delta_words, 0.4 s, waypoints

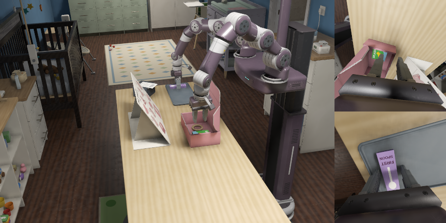R 39 942 2179, 1 100 0, 12 -1 -99, 57. L 123 769 1380, -3 98 20, -97 2 -26, 38. Base. Camera 961, -2 47 89, 100 4 0

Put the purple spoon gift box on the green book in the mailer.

R right 0 tipaway 0 close 28 L right 0 B500500500
